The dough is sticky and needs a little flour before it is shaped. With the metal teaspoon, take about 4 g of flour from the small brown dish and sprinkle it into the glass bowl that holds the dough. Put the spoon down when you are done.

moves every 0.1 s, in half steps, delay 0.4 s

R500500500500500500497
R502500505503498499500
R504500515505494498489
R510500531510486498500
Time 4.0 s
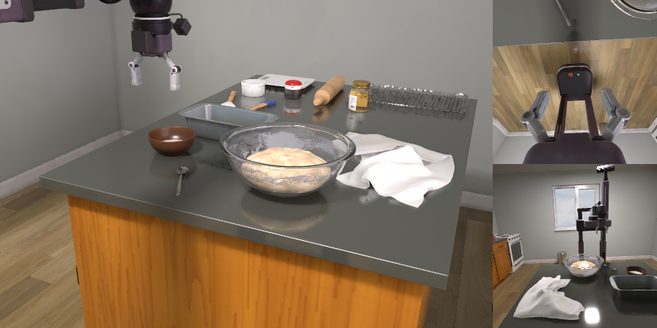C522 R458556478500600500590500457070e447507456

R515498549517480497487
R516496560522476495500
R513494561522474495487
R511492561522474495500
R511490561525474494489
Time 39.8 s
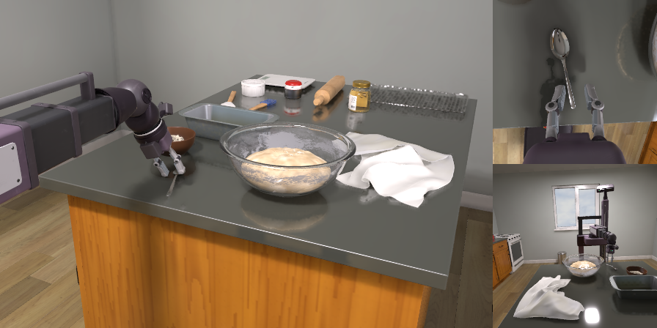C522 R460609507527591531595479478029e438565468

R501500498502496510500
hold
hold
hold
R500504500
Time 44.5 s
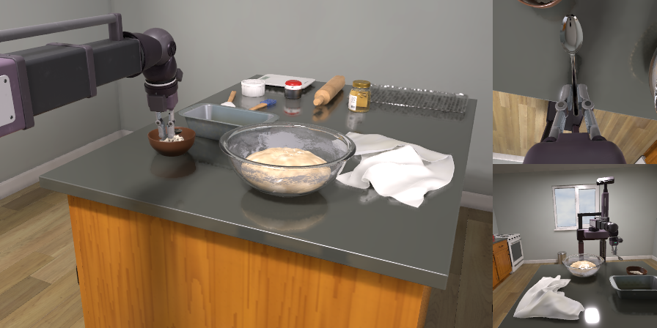C522 R455591518503599515598500482007e445542485

R488490558467506509500
R490488550469508510500
R493488539472506507500
R498488528477504507500
R499490515482504505500
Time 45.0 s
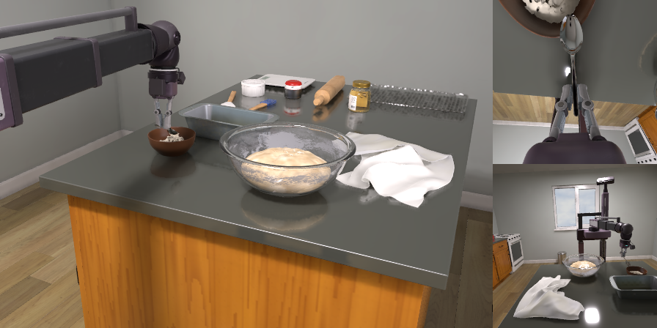C522 R451590535496599484597500476007e446542516

R501492507489504504500
hold
hold
hold
hold
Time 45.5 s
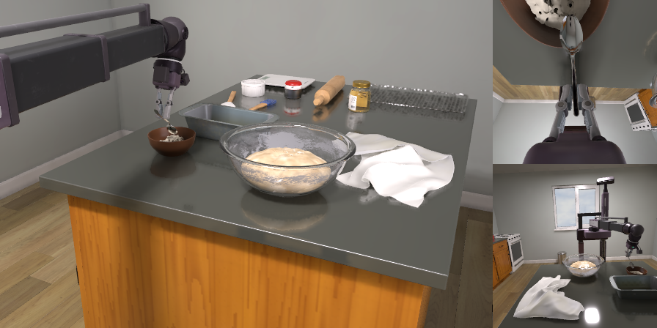C522 R450588543489592463596500471007e448542537

R499504502
R500518500e499518502
R500534500e500534500
R502546501e500542500
R500546500e500544500
R500538500e499540502
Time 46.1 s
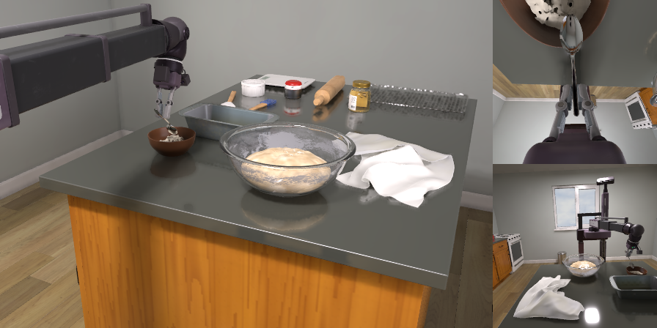C522 R450588543488592462596500471007e449543538

R500522500e499522502
hold
hold
hold
hold
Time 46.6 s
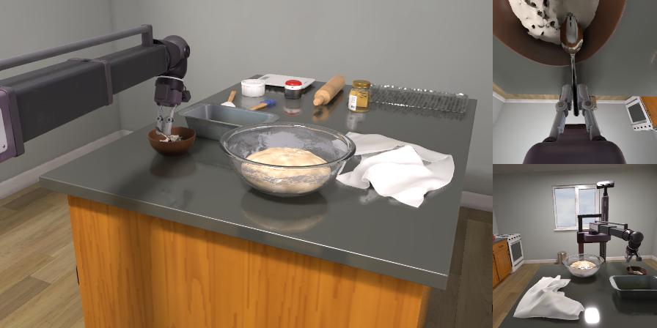C522 R450599543488592462596500471007e449553538

hold
hold
R501500503
R503500508
R503502512503500499500
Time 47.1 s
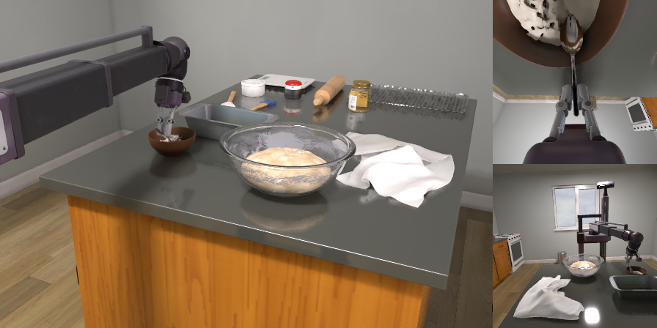C522 R450599543488592462596500471007e449554538

R506502516
R505502518505500498500
R505504518508500497500
R505506518511500496500
R506506516513500495500
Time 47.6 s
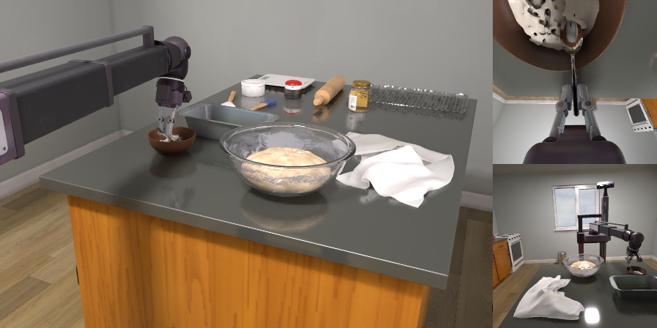C522 R451599545489592463596500471007e449554539

R505508513515500496500
R502508510516500494500
R502508505516500494500
R501506503518500495500
R500504500518500495500
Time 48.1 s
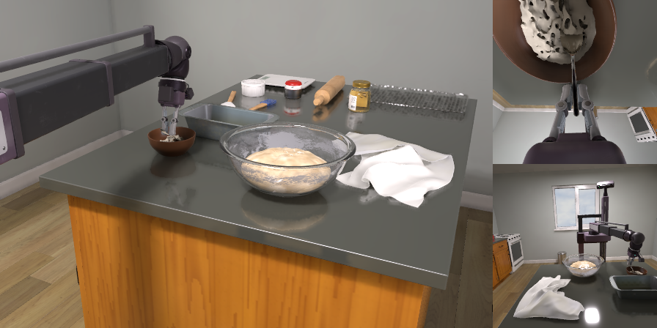C522 R452601550492596472596500471007e449554540

R500504500516500494500
R500504500516500494500
R502502501518500495500
R500500500520498494500
R499498497520498494500
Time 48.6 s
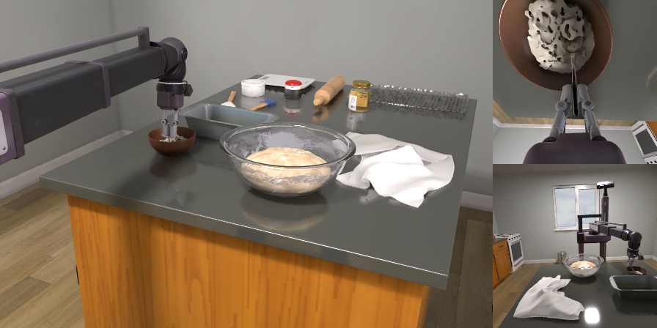C522 R452603551496599487596500470007e448554534

R498498495523500493500
R498496495526500492500
R498492495526500492500
R498488495528500491500
R498488495528500493500
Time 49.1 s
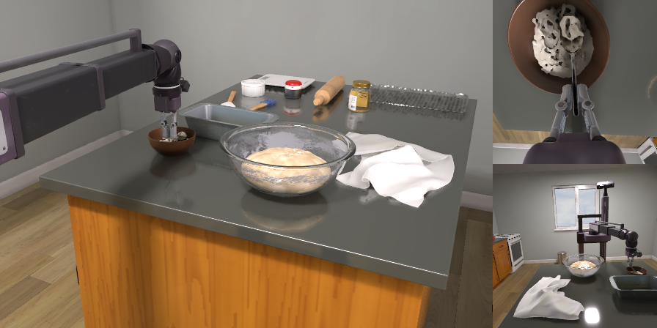C522 R453603551502600505596500471007e445554526

R498488495523500493500
R501492498516500494500
R500494500511500496500
hold
hold
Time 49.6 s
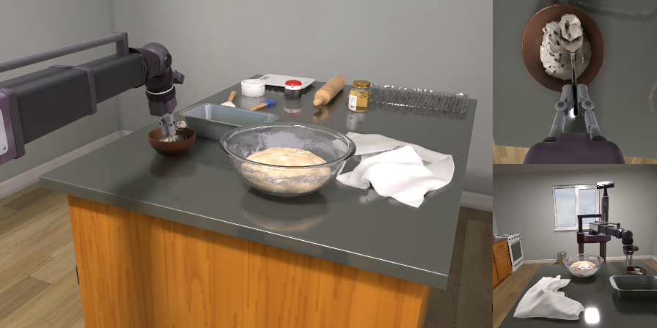C522 R452600549509595530596500471007e441554512

hold
hold
hold
hold
R500498500
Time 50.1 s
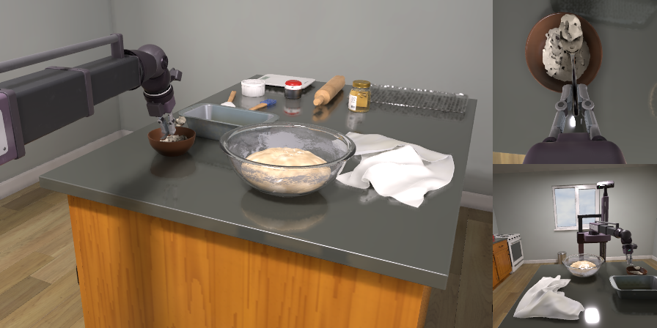C522 R452599549511593536596500471007e439554508

R500490500e500490500
R500474500e500474500
R500458500e499462497
R500448500e499456497
R500446500e498456495
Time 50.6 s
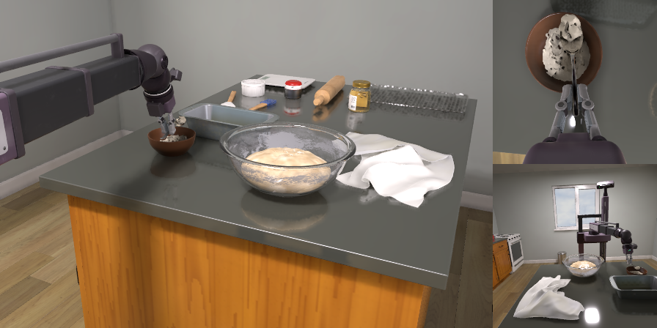C522 R452599549511593536596500471007e440554508

R500450500e499456497
R500458500e501458503
R500476500e501476503
hold
hold
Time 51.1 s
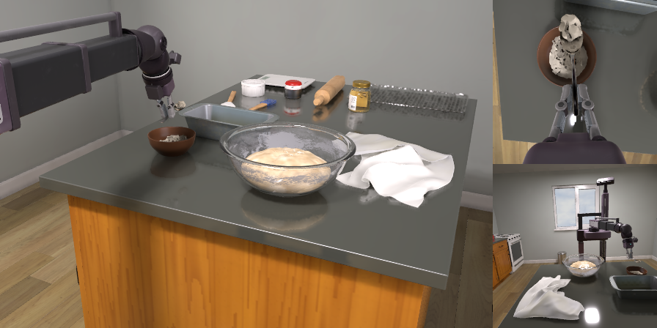C522 R452588549511592537596500471007e439544508

R505500494
R513500486
R525500474
R538500462
R553500448500502500500
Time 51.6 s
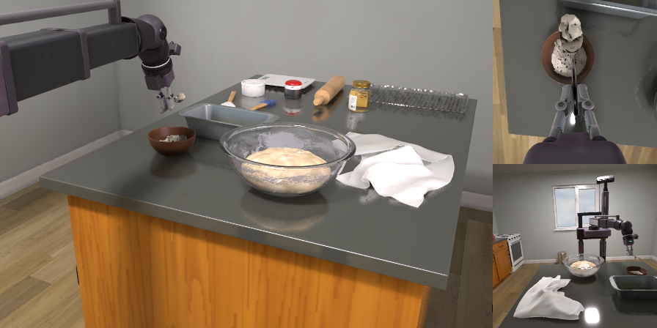C522 R452584549511593536596500471007e440538508

R564500435500504500500
R566500429500504500500
R565500431500504500500
R565500431500506500500
R567500432500508500500
